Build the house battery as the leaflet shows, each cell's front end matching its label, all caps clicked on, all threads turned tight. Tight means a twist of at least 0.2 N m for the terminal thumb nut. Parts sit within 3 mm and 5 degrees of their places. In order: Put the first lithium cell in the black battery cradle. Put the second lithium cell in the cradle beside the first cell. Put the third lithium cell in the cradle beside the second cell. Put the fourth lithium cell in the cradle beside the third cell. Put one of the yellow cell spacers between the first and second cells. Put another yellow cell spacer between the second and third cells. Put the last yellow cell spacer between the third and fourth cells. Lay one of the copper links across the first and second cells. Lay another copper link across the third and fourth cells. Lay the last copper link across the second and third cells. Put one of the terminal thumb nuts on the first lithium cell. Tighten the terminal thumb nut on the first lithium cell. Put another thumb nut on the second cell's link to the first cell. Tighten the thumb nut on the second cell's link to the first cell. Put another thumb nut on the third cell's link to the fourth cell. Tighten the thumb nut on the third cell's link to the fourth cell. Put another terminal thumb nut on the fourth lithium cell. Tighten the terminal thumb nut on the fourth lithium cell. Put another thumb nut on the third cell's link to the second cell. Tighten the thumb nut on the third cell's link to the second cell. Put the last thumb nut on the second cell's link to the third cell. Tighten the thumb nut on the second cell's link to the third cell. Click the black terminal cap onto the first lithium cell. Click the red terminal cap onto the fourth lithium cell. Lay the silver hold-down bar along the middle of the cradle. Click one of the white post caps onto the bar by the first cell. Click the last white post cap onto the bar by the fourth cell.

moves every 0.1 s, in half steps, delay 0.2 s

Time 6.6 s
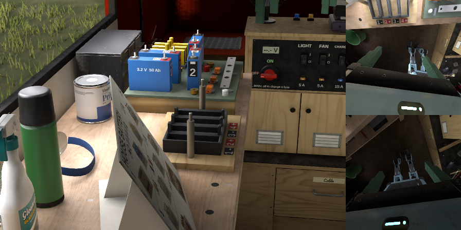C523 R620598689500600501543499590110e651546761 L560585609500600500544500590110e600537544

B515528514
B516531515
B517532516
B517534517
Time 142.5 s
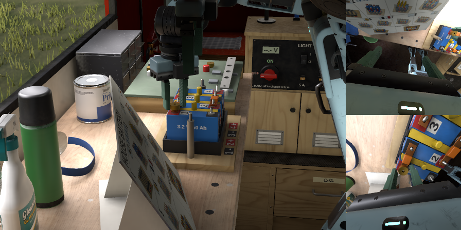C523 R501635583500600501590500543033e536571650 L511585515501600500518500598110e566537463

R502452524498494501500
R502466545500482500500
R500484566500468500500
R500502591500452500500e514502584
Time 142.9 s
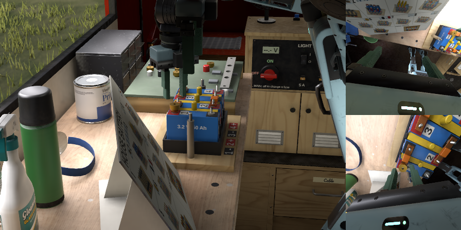C523 R501627585499600501589500545033e537566653 L511585515500600500518500598110e566537463

R501512614500440500500e521510600
R502514624500428500500e528516605
R502516629502422499500e536520603
R502516632502416499500e544520601
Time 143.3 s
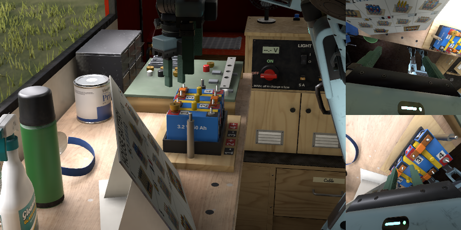C523 R501626604499600501570500572033e540566670 L511585515500600500518500598110e566537463

R502516632502412499505e549522594
R502516629502412499500e551522584
R501512627500412500500e557520578
R502516624500414500500e556520569
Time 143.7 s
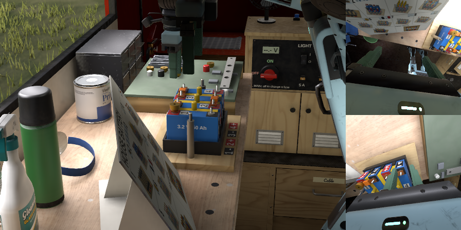C523 R502630631500600501516499599037e549571692 L511585515501600500518500598110e566537463

R501512625500414500500e557518562
R503518626502416499500e555518554
R502514629501418502500e558518551
R501514625501424502500e553516542
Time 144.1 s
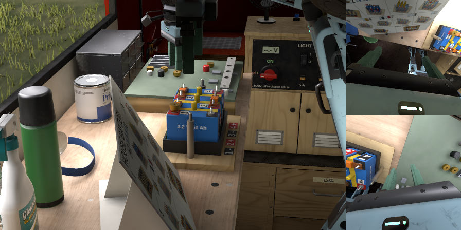C523 R502633659501600500454501589038e562575708 L511585516501600500518500598110e566537463

R502514620501432502500e542514531
R501518602503444501500e536512524
R500522578502458499500e525514516
R500530550500476500500e512512509
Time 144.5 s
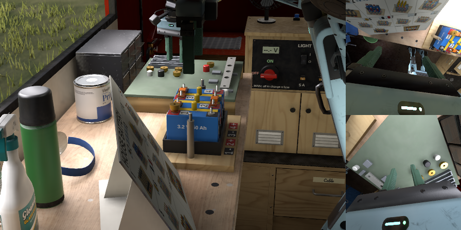C523 R503636685501600500414501551038e573579717 L511585516500600500518500598110e566537463

R499534528500490500500
R500528512
R500522504
R500512500
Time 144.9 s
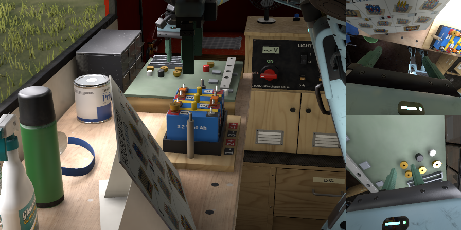C523 R503642698501600500405501532038e577582720 L511585516501600500518500598110e566537463

hold
hold
hold
hold
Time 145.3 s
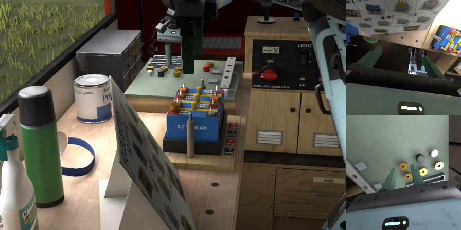C523 R503645698501600500405501532038e576583720 L511585515501600500518500598110e566537463

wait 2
R501506502501494502500
R501514502501490502500
R501522502501490502500
R501526502500492500500
R501524502
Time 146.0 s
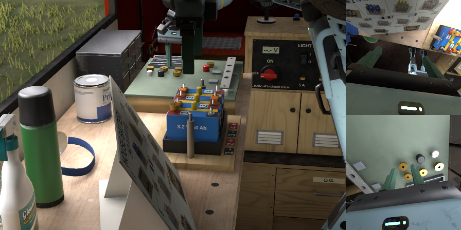C523 R503646698500600500404500529038e577583720 L511585515501600500518500598110e566537463

R500520500
R500512500
R500504500500500500462
hold
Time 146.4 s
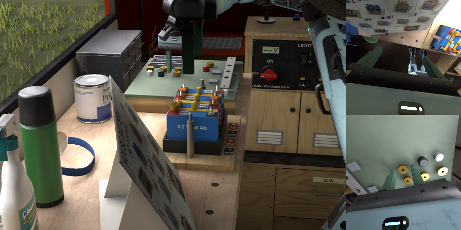C523 R503651698500600500403500525038e577585720 L511585516501600500518500598110e566537463

hold
hold
R500498500
R500486500
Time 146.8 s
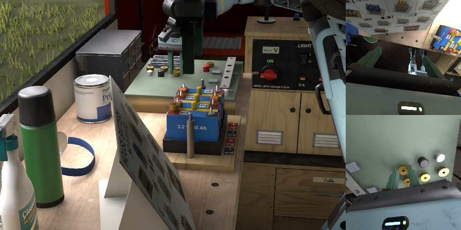C523 R503652698500600500403500525025e577586720 L511585515501600500518500598110e566537463

R501472497
R501452493
R501440486500498500500
R500446470500486500500
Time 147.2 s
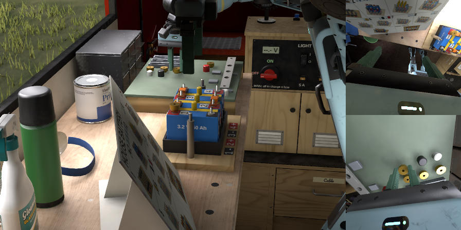C523 R504648698500600500403500525025e577585720 L511585516501600500518500598110e566537463

R502464453500470500500e485480490
R499474428500452500500e478482485
R499478407500436500500e468486479
R500484388502418499500e456490470
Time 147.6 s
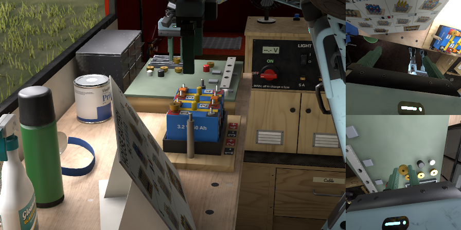C523 R504637690500600500401500510025e576581719 L511585516500600500518500598110e566537463

R500480376501406502500e449488462
R500480372500398500500e445488455
R501484378500396500500e442490449
R500482384500396500500e445490446
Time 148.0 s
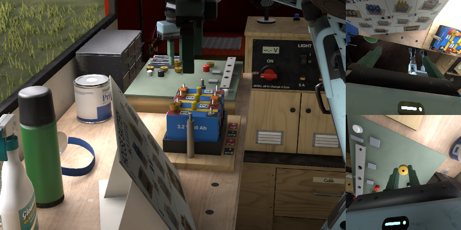C523 R503633666500600501414500450025e567578713 L511585516500600500518500598110e566537463

R500482384500396500500e443494438
R499480382500398500500e444492431
R500484379500396500500e444494423
R500480379498398501500e448492419
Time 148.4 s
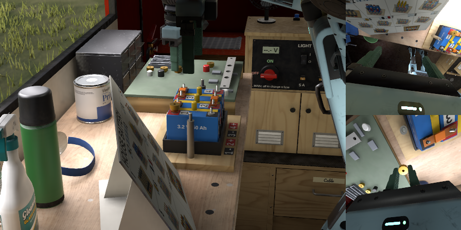C523 R503629641500600501474501404025e555576701 L511585516500600500518500598110e566537463

R500482379500402500500e453490411
R499482386500414500500e461492412
R500484400498428501500e469494419
R501490419498446501500
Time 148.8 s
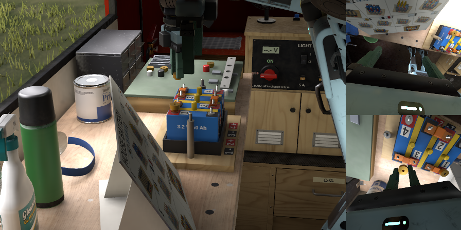C523 R503626615500600501546501411025e543574683 L511585516500600500518500598110e566537463

R501492440498464501500
R498500460500476500500
R500508475500486500500
R499512487500494500500
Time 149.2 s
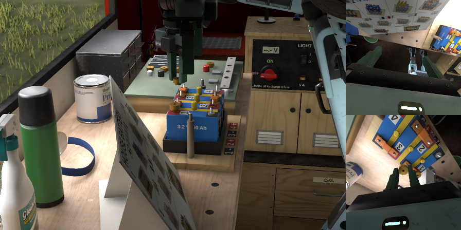C523 R503623598500600500574500433025e538573668 L511585515501600500518500598110e566536463

R500512496
hold
hold
hold
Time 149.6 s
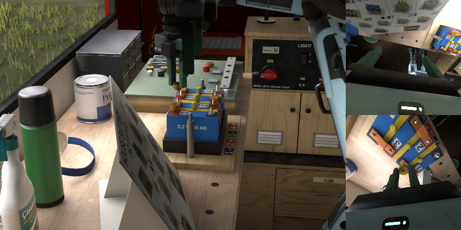C523 R503626596500600501577500437025e537575665 L511585515501600500518500598110e566536463

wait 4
R498512501
R498524501503498501500
R500530500
R501528497502500499500
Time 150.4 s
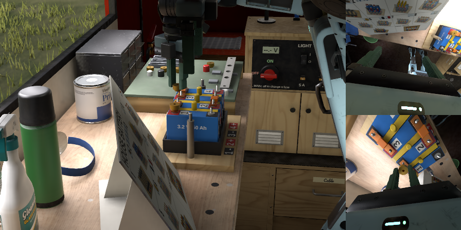C523 R503627596500600501577501437025e537575665 L511585515501600500518500598110e566536463

R499524498
R500520500
R500512500
hold
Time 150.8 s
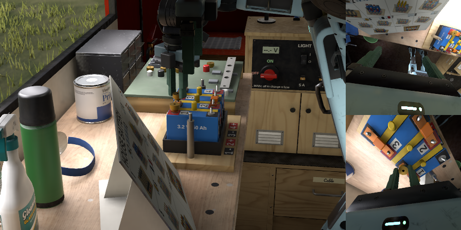C523 R503633596500600502578501437025e537578664 L511585515501600500518500598110e566536463

hold
R498502501500520500500e501492502
R498502501501542502500
R498502501501564502500
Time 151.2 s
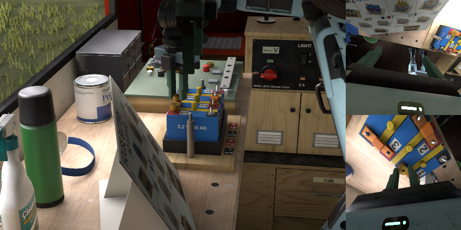C523 R503634596501600502577501436025e537579664 L511585515501600500518500598110e566536463

R498502501498580501500
R498502501498598501500e501492502
R498502501500610500500
R499502503500616500500
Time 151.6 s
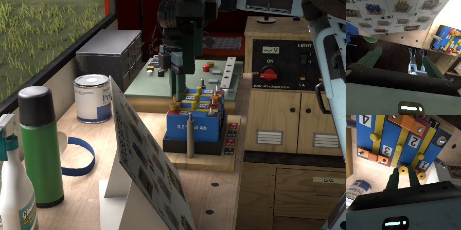C523 R503634596500600501536501407025e537578664 L511585515501600500518500598110e566537463

R499502503500616500500e501492502
R499502503500616500500
R499502503500614500500
R499502503500616500500e501492502
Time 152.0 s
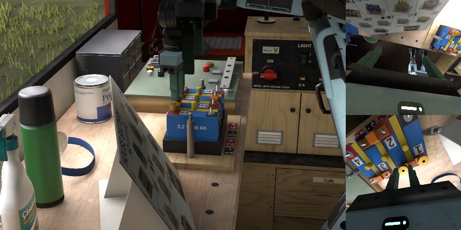C523 R503634596500600501454501411025e537576665 L511585515501600500518500598110e566537463

R499502503500618500500
R501502502500616500500e501490502
R501502502500616500500
R501502502500616500500e502486499
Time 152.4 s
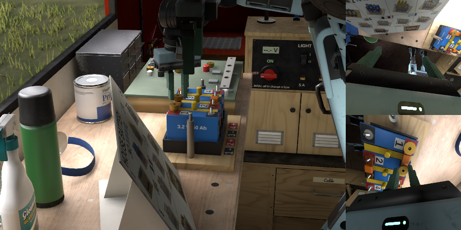C523 R503634596500600500403500477025e537575665 L511585515501600500518500598110e566537463

R500502500500616500500
R500502500501616502500
R500502500501614502500e503486496
R500502500498616501500
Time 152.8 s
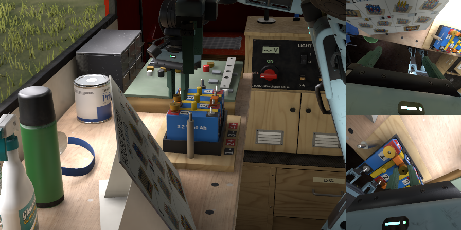C523 R503634596499600501419499558025e538572665 L511585515500600500518500598110e566537463

R500502500498616501500e503484496
R500502500500616500500
R500502500500618500500
R500502500500616500500e503482494
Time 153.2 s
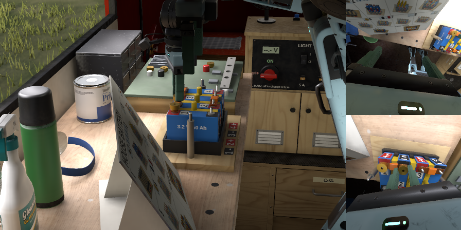C523 R503634596498600501490498600025e538569664 L511585515501600500518500598110e566537463

R500502500498600501500
R500502500500580500500
R500500500500554500500
R500500500500530500510
